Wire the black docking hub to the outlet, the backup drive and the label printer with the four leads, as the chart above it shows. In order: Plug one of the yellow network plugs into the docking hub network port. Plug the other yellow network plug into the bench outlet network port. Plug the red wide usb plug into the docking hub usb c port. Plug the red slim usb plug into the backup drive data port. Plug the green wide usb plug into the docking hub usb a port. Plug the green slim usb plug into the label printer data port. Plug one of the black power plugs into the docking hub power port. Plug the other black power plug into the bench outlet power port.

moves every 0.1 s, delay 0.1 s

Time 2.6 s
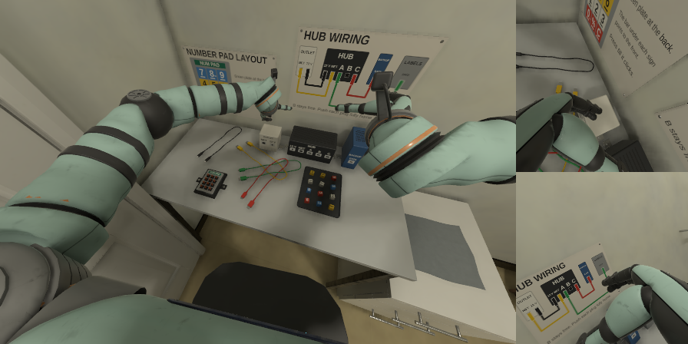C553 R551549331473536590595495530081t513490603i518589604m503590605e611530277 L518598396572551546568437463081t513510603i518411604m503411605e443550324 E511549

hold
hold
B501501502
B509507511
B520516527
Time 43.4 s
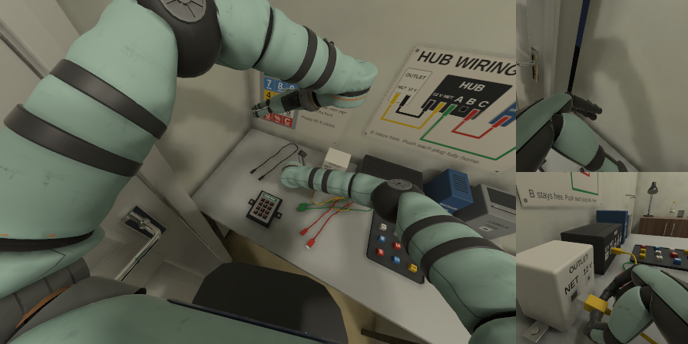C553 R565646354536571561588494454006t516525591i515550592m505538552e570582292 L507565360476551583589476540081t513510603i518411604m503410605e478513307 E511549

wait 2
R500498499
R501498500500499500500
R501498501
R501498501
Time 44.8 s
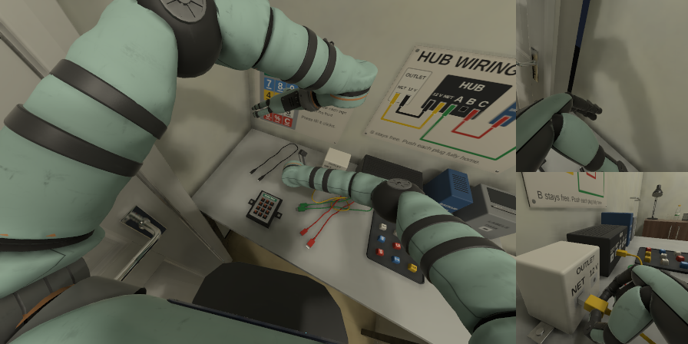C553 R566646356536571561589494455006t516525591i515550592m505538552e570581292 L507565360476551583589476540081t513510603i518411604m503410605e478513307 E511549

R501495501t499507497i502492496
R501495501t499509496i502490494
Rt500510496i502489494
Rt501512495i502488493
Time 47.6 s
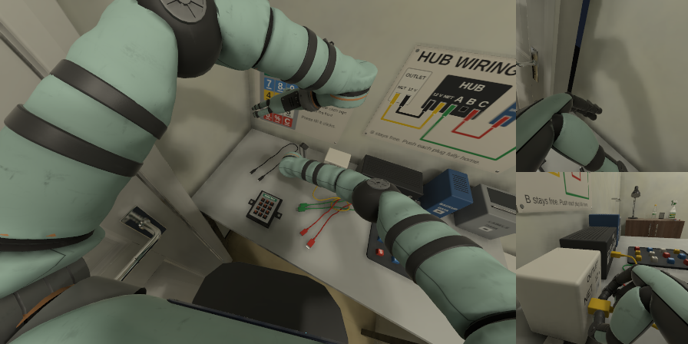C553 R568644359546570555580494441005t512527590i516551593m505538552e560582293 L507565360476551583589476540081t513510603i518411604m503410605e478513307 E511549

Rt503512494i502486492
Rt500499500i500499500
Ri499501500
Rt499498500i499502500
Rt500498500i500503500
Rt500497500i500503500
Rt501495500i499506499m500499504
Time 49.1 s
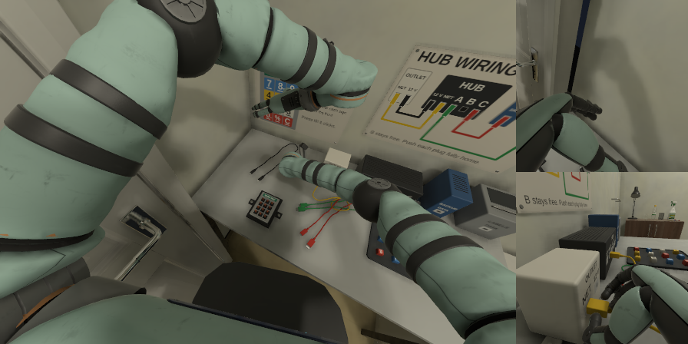C553 R567642358546570555580494441013t514522590i514557591m505537563e563581293 L508565360476551583589476540081t513510603i518411604m503410605e478513307 E511549

R496466496503496498500m500500499
R502461503505492496500e522480506
R508459512508489494500
R513461517510487494500
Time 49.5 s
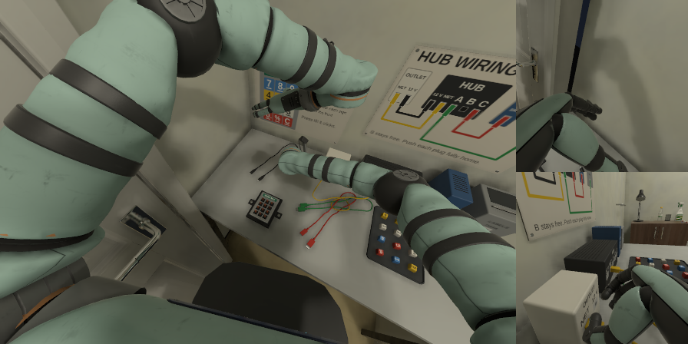C553 R566628359543564564586494449013t514522590i515557591m505537563e574573295 L507565360476551583589476540081t513510603i518411604m503410605e478513307 E511549

R514465518511486494500
R514469519511486494500
R514472519511486495500
R514476518511486496500
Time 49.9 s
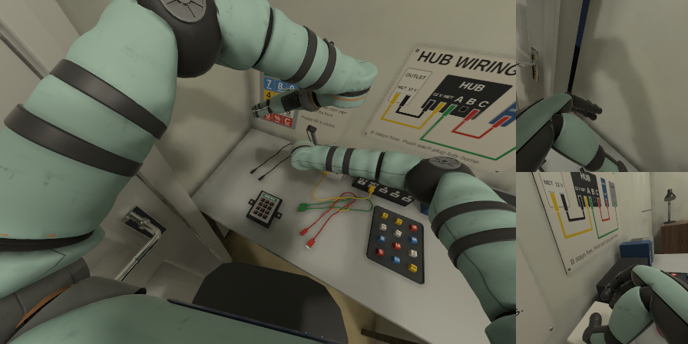C553 R572613368532549581594493467013t514522590i515557591m505537563e584565294 L507565360476551583589476540081t513510603i518411604m503410605e478513307 E511549

R514480518512486497500
R514485518512487497500
R513488517511487498500
R511492514509488499500
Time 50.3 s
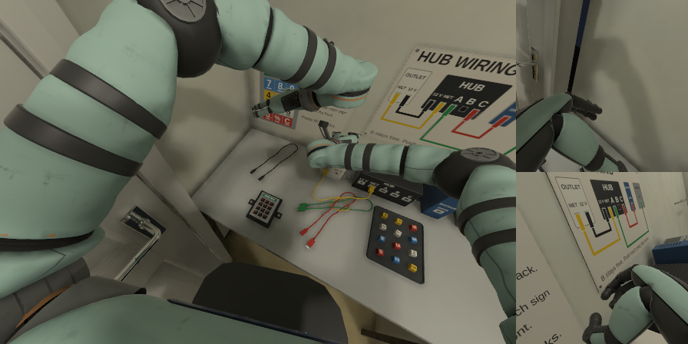C553 R578605377516532593599492485013t514522590i515557591m505537563e591559293 L507565360476551583589476540081t513510603i518411604m503410605e478513307 E511549

R509495511508491499500
R505496507505494499500
R502497502502497500500
hold
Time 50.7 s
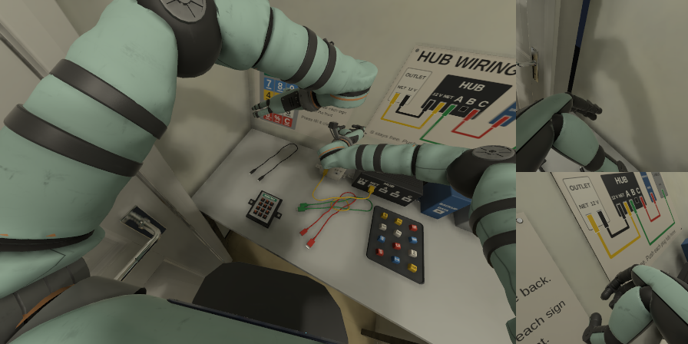C553 R581603382505523597600492497013t514522590i515557591m505537563e593558292 L507565360476551583589477540081t513510603i518411604m503410605e478513307 E511549

hold
hold
B497497505
B489489519
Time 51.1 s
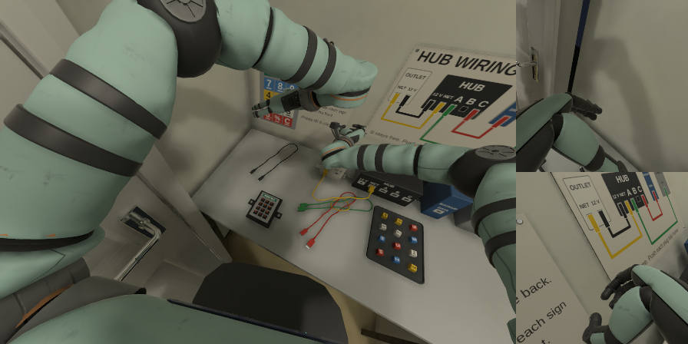C553 R582603382505523597600492497013t514522590i515557591m505537563e593558291 L508565360476551583589476540081t513510603i518411604m503410605e478513306 E511549

B479478535
B471467549
B466461559
B464458563
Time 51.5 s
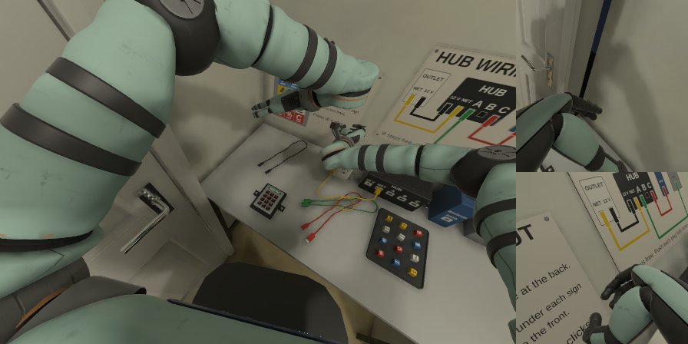C553 R582603381505523597600492497013t514522590i515557591m505537563e595557291 L508565359477550583589476539081t513510603i518411604m503410605e479512306 E511549

R501500500 B464459562
B469465555
B476473542
B485483526
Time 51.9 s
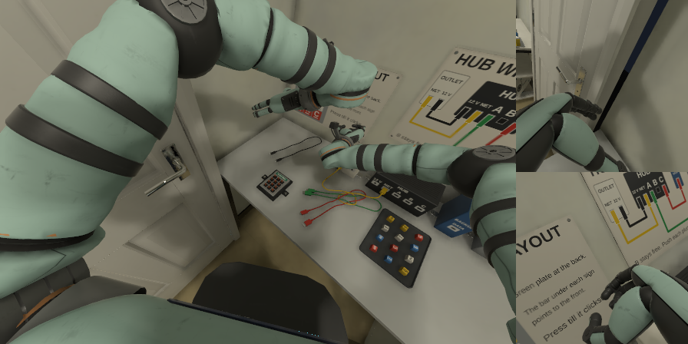C552 R581603383505523597600493497013t514522590i515557591m505537563e591558294 L507565361476550583589477539081t513510603i518411604m503410605e477513309 E511549

hold
hold
R495506498497498500500t500499500i499501500 B500500500
R495513491494495500500t500497500i499503500
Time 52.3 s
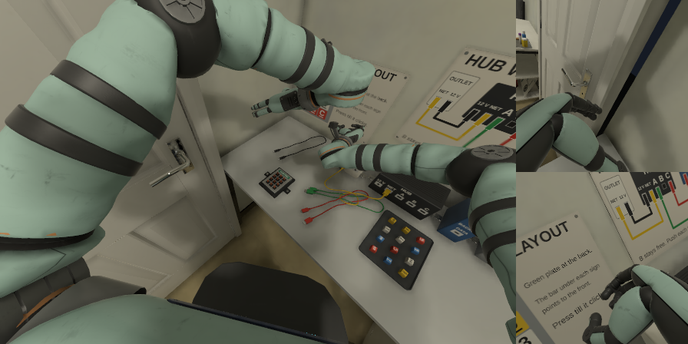C553 R581605382503525597600492498013t514522590i514557591m505537563e593558291 L507566361477551583589476540081t513510603i518411604m503410605e478513307 E511549

R496518484492492501500
R495521481489490501500
R494523479488488500500i500501500
R492524477488487499500
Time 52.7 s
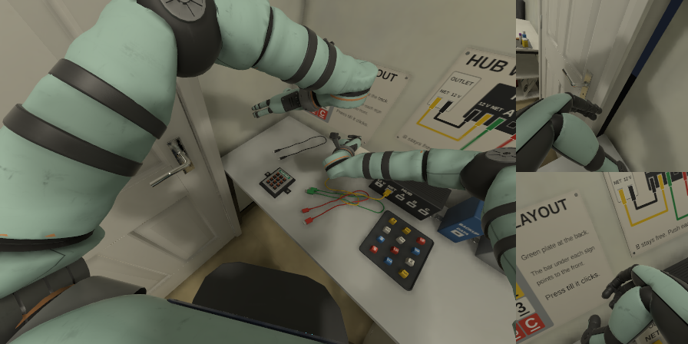C553 R578615375489539591599494514017t514519590i514560592m505537563e598557290 L507565360476550583589476539081t513510603i518411604m503410605e477513308 E511549

R492522475488486499500
R494517473489485499500
R495508471490484498500
R495501470491484498500
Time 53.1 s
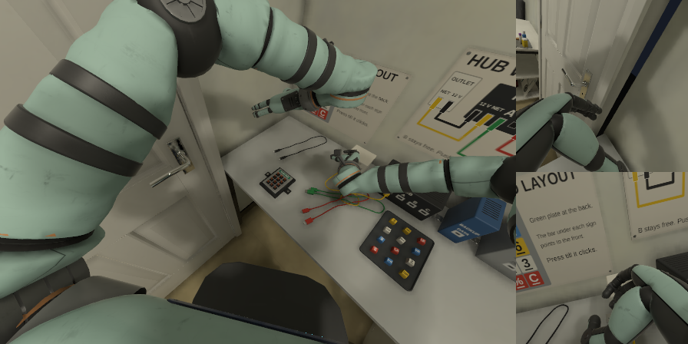C553 R575624362471554579593496537017t514519590i514560592m505537563e605552284 L507565360476551583589477540081t513510603i518411604m503410605e478513307 E511549

R495499470492483498500
R494499471493483498500
R494499472494482498500
R494500473495482497500
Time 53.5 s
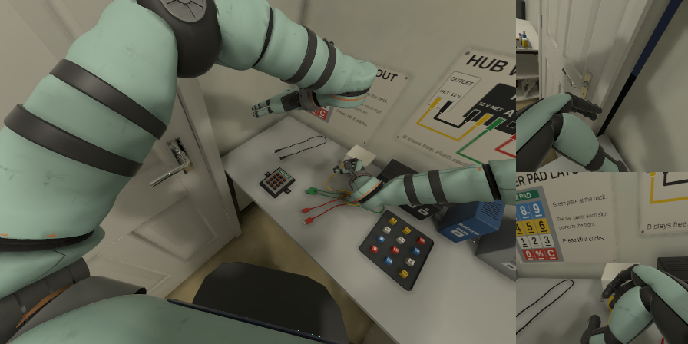C553 R572625349455563563580498560017t514519590i514560592m505537563e612545278 L507565360476551583589477540081t513510603i518411604m503410605e478513307 E511549

R494502473496482498500
R494503474497481498500
R494504476498481498500
R493504477498481499500
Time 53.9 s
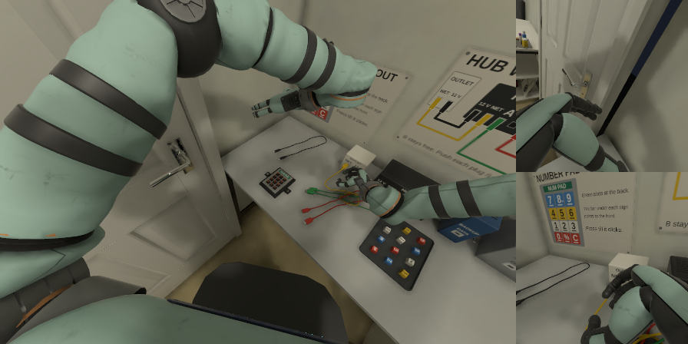C553 R570627338442568545561499580017t514519590i514560592m505537563e617542272 L507565360476551583589476540081t513510603i518411604m503410605e478513307 E511549

R492505479498481500500
R492506480499481500500
R492507482500481500500
R491507484500482501500
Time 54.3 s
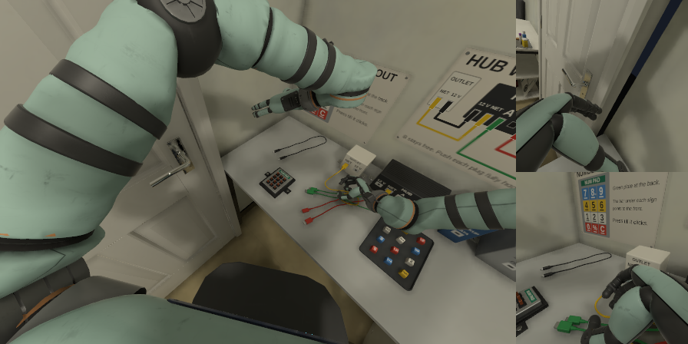C553 R566630328432568526536500593017t514519590i514560592m505537563e621543268 L507565360476551583589476540081t513510603i518411604m503410605e478513307 E511549

R491507486500482502500e505510493
R491508487500481502500e503511496
R490508489500481501500
R490509490500482502500
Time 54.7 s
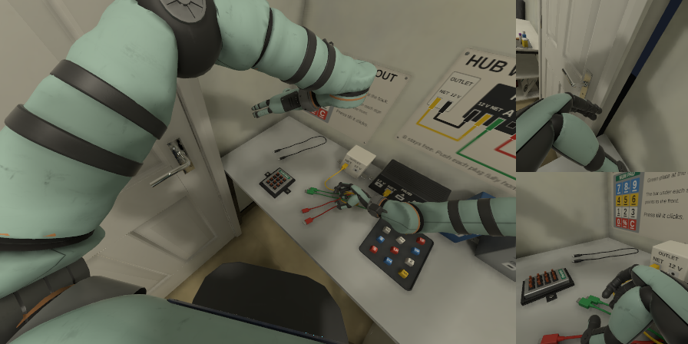C553 R562634322426567506508501600017t514519590i514560592m505537563e622547266 L507565360476551583589476539081t513510603i518411604m503410605e477513308 E511549

R489509491501482503500
R488510491500481502500
R488509493500481502500e484506522
R488508495500483503500e486510517
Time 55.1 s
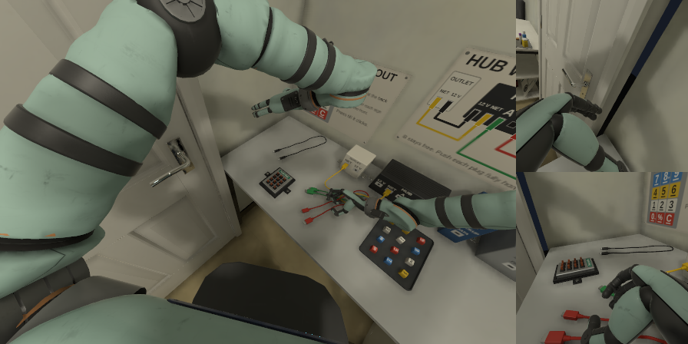C553 R557639318425564485480500598017t514519590i514560592m505537563e618550272 L507565360476551583589476540081t513510603i518411604m503410605e477513307 E511549

R489508495499485503500e487512515
R490506496499486502500e486510515
R492505497499489502500e488508512
R494502498500493501500e492507507
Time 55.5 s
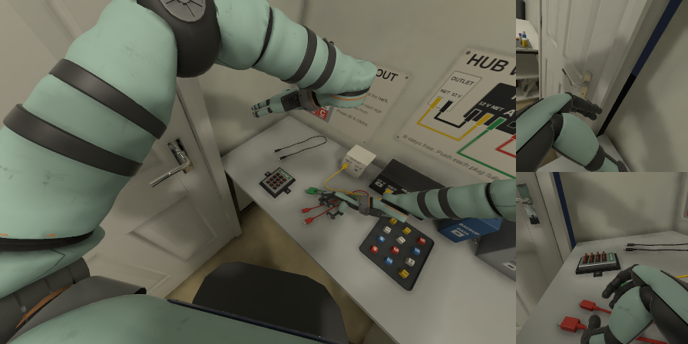C553 R554643316427560468460500592017t514519590i514560592m505537563e612555278 L507565360476551583589476540081t513510603i518411604m503410605e477513307 E511549

R496501498500497500500
R498499499
hold
hold
R490504495
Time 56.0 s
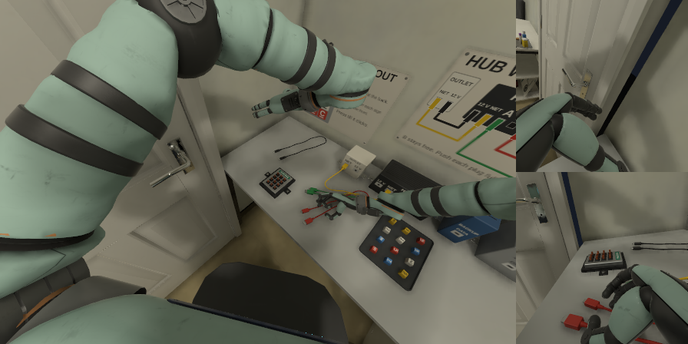C553 R553644316428560466458500591017t514519590i514560592m505537563e612556279 L507565360476551583589476540081t513510603i518411604m503410605e478513307 E511549

R481511491
R478515490
R478517489500499500500
R484516492
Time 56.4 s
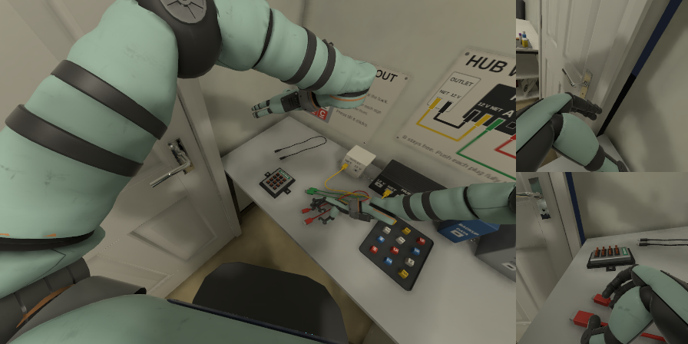C553 R546649312428560466458500591017t514519590i514560592m505537563e609563279 L507565360476551583589476540081t513510603i518411604m503410605e478513307 E511549

R491513496
R497508497
hold
R497506497498500500500
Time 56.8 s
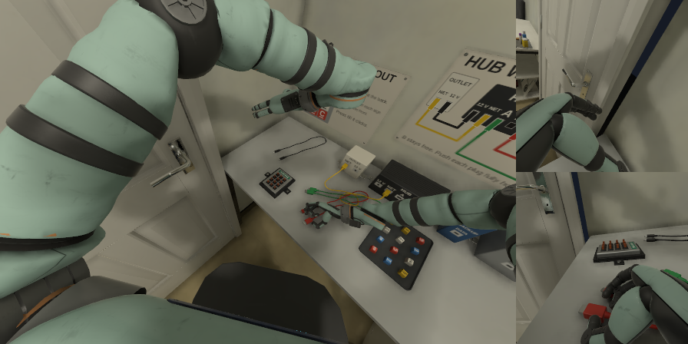C552 R543653312428561467457498590017t514519590i514560592m504537563e609566280 L507565361476550583589476539081t513510603i518411604m503410605e478513308 E511549

hold
hold
R497503497m501500500
R497500497
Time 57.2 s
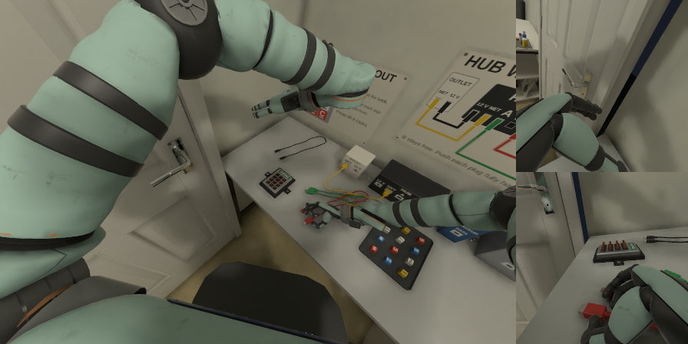C552 R543653312428561468457497590017t514519590i514560592m504537562e609565279 L507566361476551583589476540081t513510603i518411604m503410605e478513308 E511549

R497500497
Rm501500500
hold
hold
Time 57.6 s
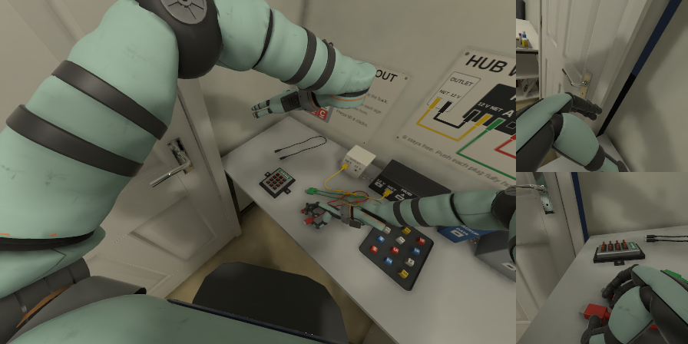C553 R543652311428561467457498590017t514519590i514560592m505537562e609565279 L507566360476551583589477540081t513510603i518411604m503410605e478513308 E511549

R498500498
R498499498
hold
R498499498
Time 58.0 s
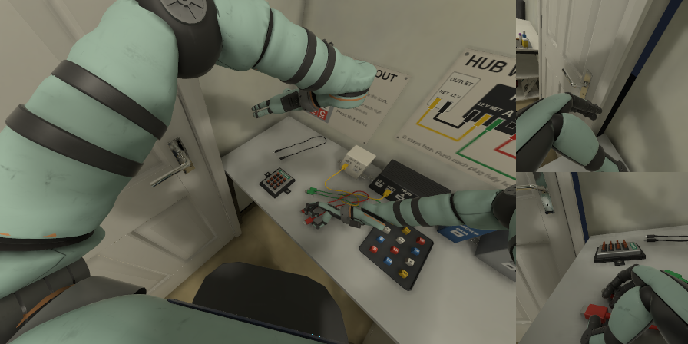C553 R543652311428561467457499590017t514519590i514560592m505537563e609565279 L507565360476551583589476540081t513510603i518411604m503410605e478513308 E511549

hold
hold
Rm500499500
hold
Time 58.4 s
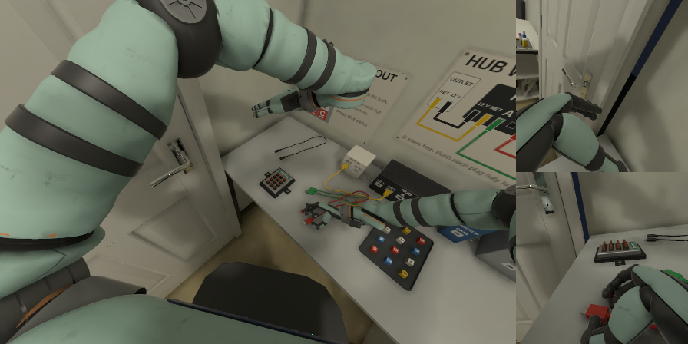C553 R543652311428561467457499590017t514519590i514560592m506537563e609565279 L507565360476551583589476540081t513510603i518411604m503410605e478513308 E511549

hold
hold
hold
R499500495
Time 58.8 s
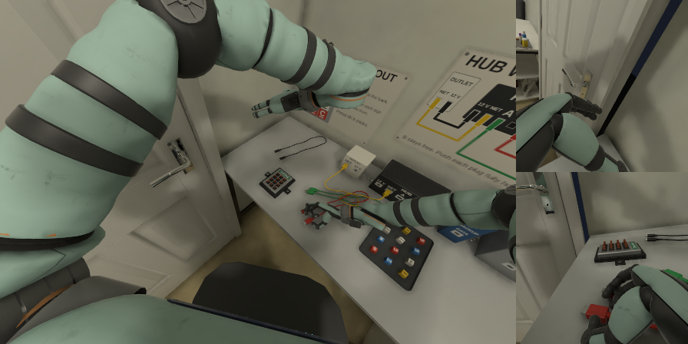C553 R543652311428560466457499590017t514519590i514560592m505536563e609565279 L507565360476551583589476540081t513510603i518411604m503410605e478513307 E511549

R500501492m500501500
R500504493
R500505497m500501500
R499505499
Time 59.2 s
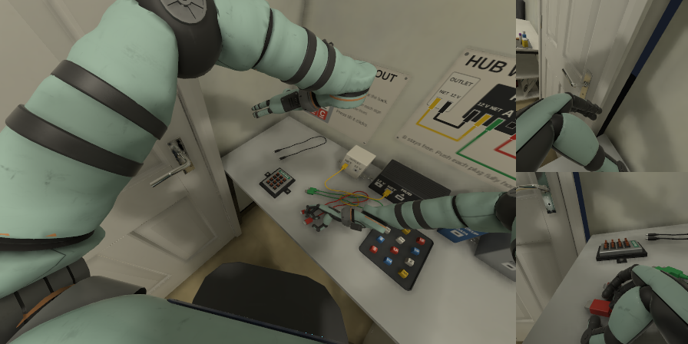C552 R543653309428561467457498590016t514519590i514559591m505536562e610566278 L507565360476550583589476539081t513510603i518411604m503410605e478513308 E511549

hold
hold
Rm500501503
hold
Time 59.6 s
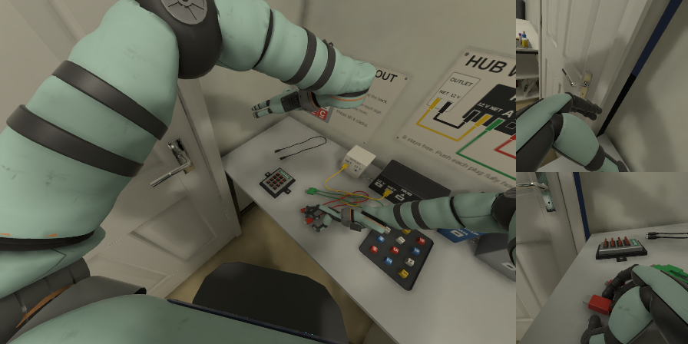C553 R543654309428561466457499590017t514519590i514560591m506536559e610566278 L507566361476551583589476540081t513510603i518411604m503410605e478513308 E511549

R498501500
R497501502m499501504
R497500503
hold
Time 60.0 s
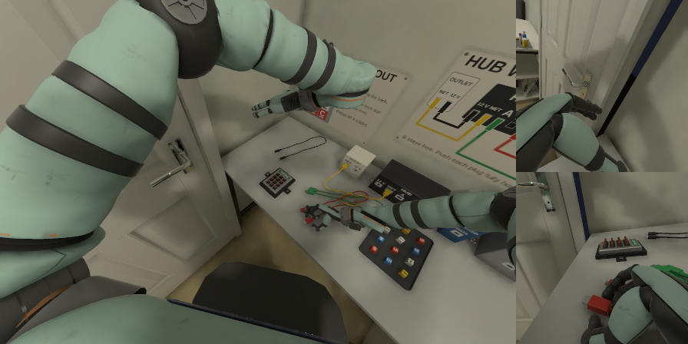C552 R543654310428561466457499590017t514519590i514560591m505537560e609566279 L507565361476550583589476539081t513510603i518411604m503410605e478513308 E511549

Rm500501504
R498500498m500500504
Rm500499502
Rm500499499
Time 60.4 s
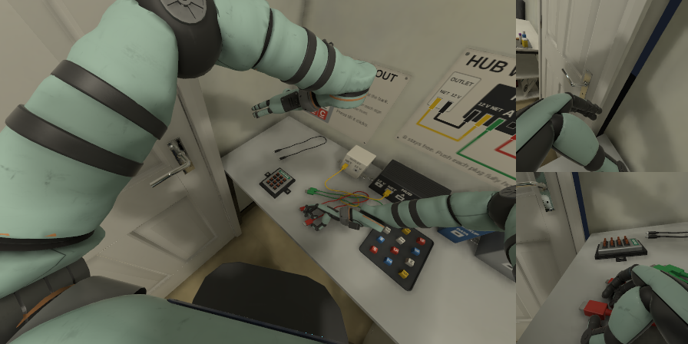C553 R542654310428560466457499590017t514519590i514560592m505537565e609566279 L507565360476551583589476540081t513510603i518411604m503410605e478513307 E511549

Rt500503500i500497500
Rt500505500i500495500m500500498
hold
Ri501495500
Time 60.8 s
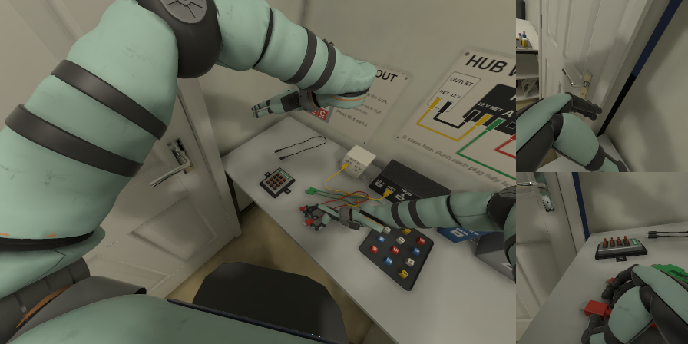C553 R542654310428560466457500590013t514522591i514557592m505537563e609566279 L507565360476551583589476540081t513510603i518411604m503410605e478513307 E511549

Rt500497500i501495500
Ri501495500
Ri500495500
Ri500495500
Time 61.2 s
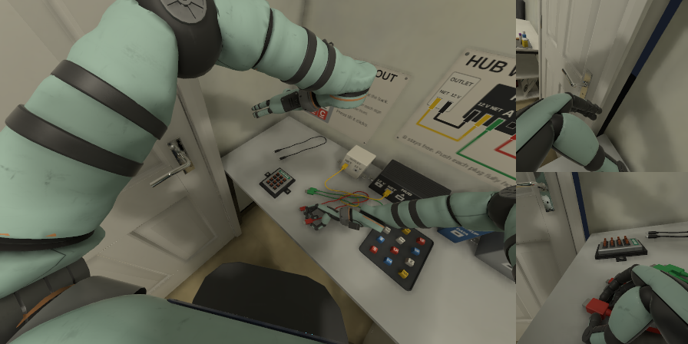C553 R542654310428560466457500590011t514520591i515551592m505537562e609566279 L507565360476551583589476540081t513510603i518411604m503410605e478513307 E511549

Ri500495500
Ri501495500
Ri501495499
Rt501504499i501497498
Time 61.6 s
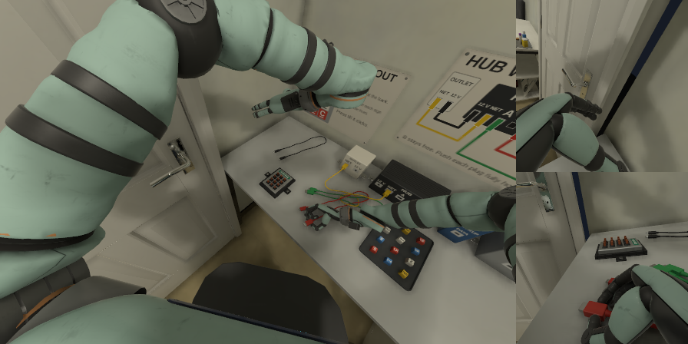C553 R542654310428560466457500590010t514519591i516546592m505537562e609566279 L507565360476551583589476540081t513510603i518411604m503410605e478513307 E511549

Rt501510497i501493495m500500497
Rt501515495i502489492
R499498499i503487491
R499495499t500512494m500500497
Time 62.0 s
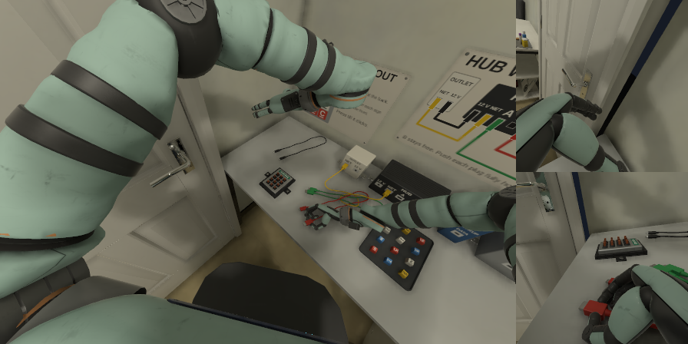C553 R542654310428560466457499590007t515523591i515547593m505537560e609566279 L507565360476551583589476540081t513510603i518411604m503410605e478513307 E511549

R499491499i503486490
R499488499m500500497
R499486499t501515492i504483489
R499485500m500500498
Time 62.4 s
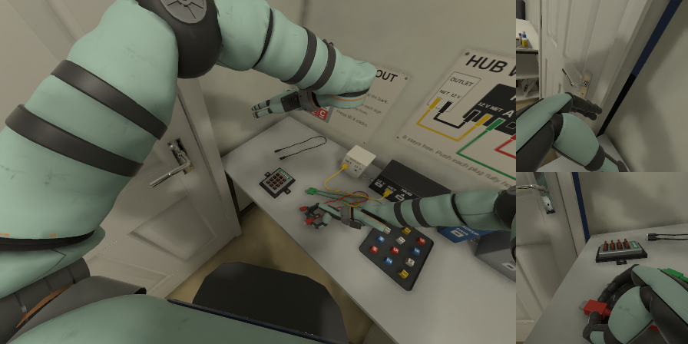C553 R543651310428560466457500590007t515523592i515548593m505537557e610562278 L507565360476551583589477540081t513510603i518411604m503410605e478513307 E511549

R499487499
R499492499m500500498
hold
Rm500500498
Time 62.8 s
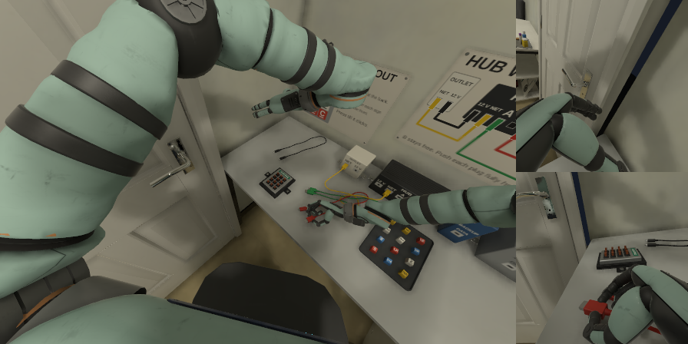C553 R543647310428560466457500590007t515523592i515548593m505537555e611560278 L507565360476551583589476540081t513510603i518411604m503410605e478513307 E511549

hold
hold
R499497499
R503491500
R509484502500501500500
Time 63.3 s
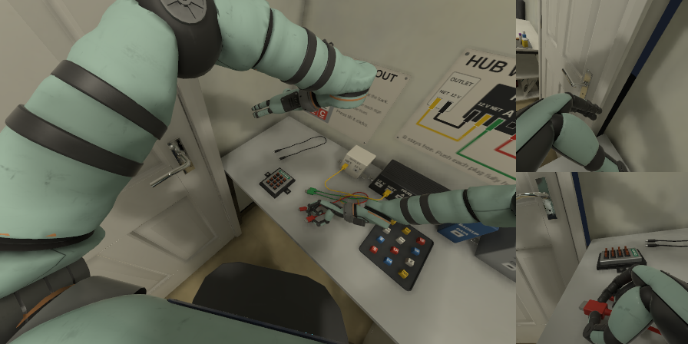C553 R543645310428560466457500590007t515524592i515548593m505537553e612559278 L507565360476551583589477540081t513510603i518411604m503410605e478513307 E511549

R516478504500502500500
R523474505500503500500
R532475507500506500500
R540480509500510500500e518486478
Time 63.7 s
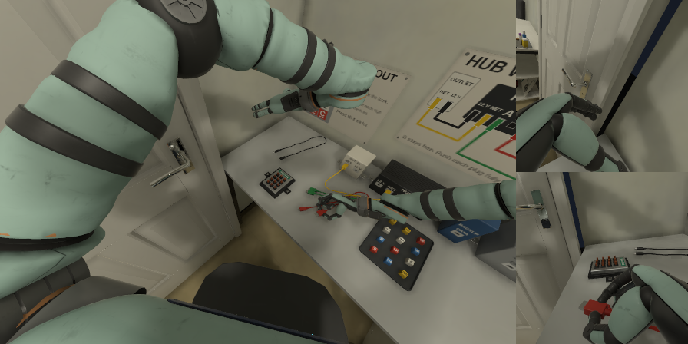C553 R554636313426560471463500593007t515524592i515548593m505537553e617549273 L507565360476551583589476540081t513510603i518411604m503410605e478513307 E511549

R542488509500514500500e519495474
R541495508500517500500e515499477
R537498507501518500500
R532499506501518500500
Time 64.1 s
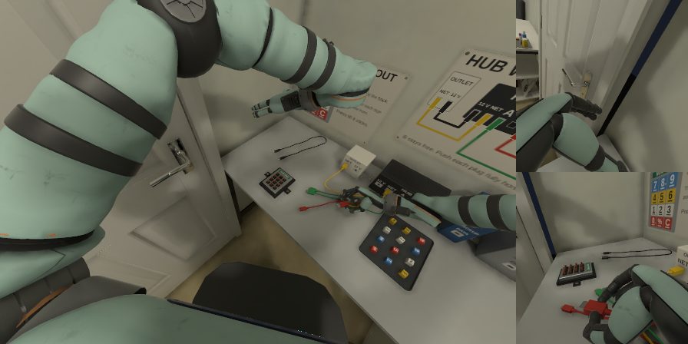C553 R572633318421560490486499599007t515524592i515548593m505537553e624547262 L507565360476550583589476540081t513510603i518411604m503410605e477513308 E511549

R528499504500518500500
R525499504500518500500
R523499503501519499500
R522499503501519499500
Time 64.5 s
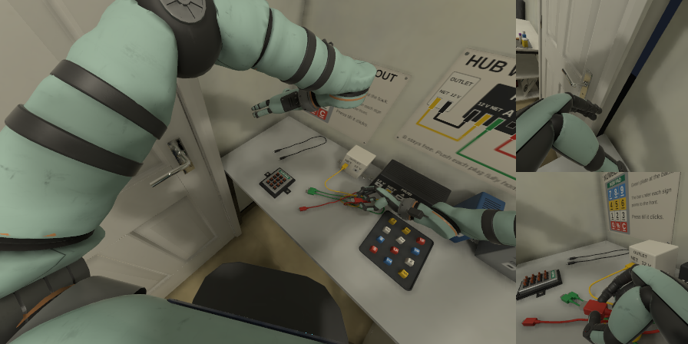C553 R584633321421561512515499599007t515524592i515548593m505537553e629549252 L507565360476551583589476540081t513510603i518411604m503410605e477513308 E511549

R521498502501518500500
R520498501501518500500
R519499500501519500500e504503486
R517499500500518500500e502500493
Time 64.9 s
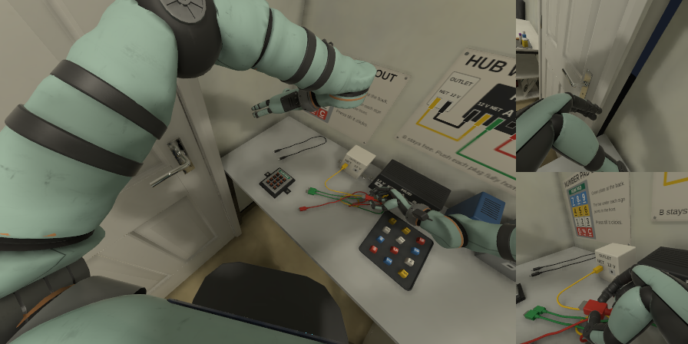C553 R594633323428560534542498591007t515524592i515548593m505537553e631551244 L507565360476551583589476540081t513510603i518411604m503410605e477513308 E511549

R516498499500518499500e502499493
R516498498501519499500e501501495
R516498497501519500500e500500499
R516498496500518500500e500498500
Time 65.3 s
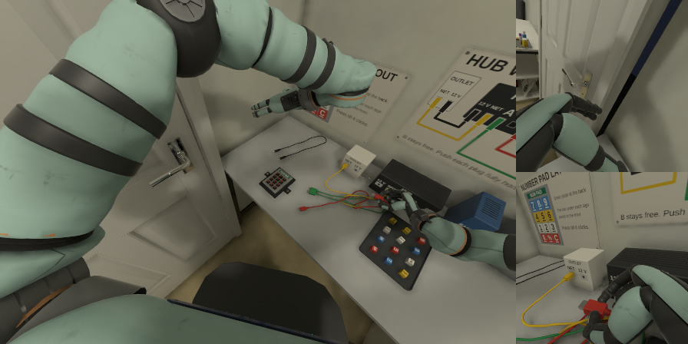C553 R602633323440560553565497576007t516524592i515548593m505537553e632550242 L507565360476551583589476540081t513510603i518411604m503410605e477513308 E511549

R515499495500518499500e500500501
R514499494500519499500
R513499493500519499500
R512498493500518499500
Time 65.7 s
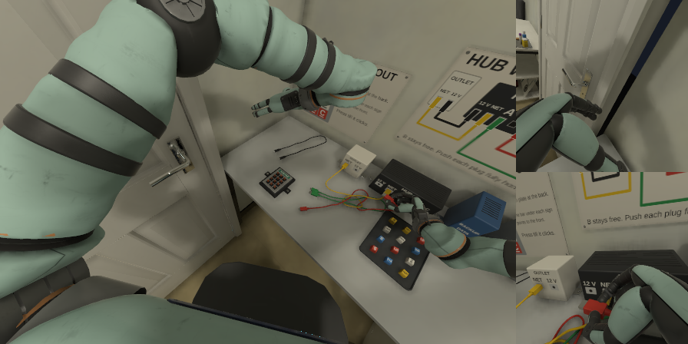C553 R610632320458561567584497555006t516524592i515548593m505537553e632550241 L507565360476551583589477540081t513510603i518411604m503410605e477513307 E511549

R511498493500518500500
R510498493500518500500
R509499492500519499500
R509499491500519499500
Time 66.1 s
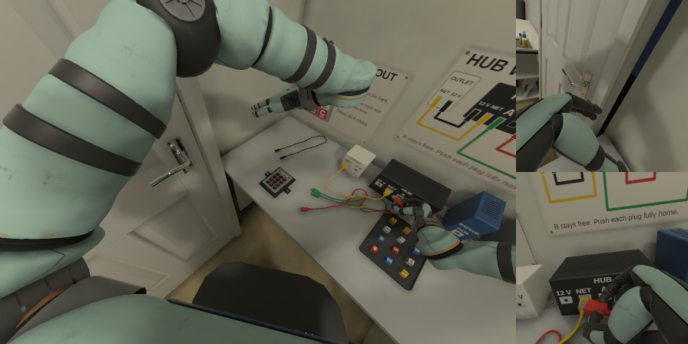C553 R616632318479561576596497529006t516524592i515548593m505537553e632552242 L507565360476551583589476540081t513510603i518411604m503410605e477513308 E511549

R509499491500518499500
R508498491500518499500
R507498491500518499500
R507499491500519500500
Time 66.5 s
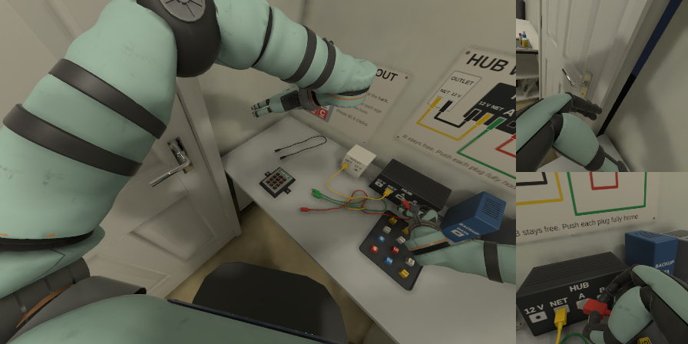C553 R621633314501562579600496502006t516524592i515548593m505537553e631555243 L507565360476551583589476540081t513510603i518411604m503410605e477513307 E511549

R507499492500519500500
R508500492500518499500
R508501493500518499500
R508502493500519499500
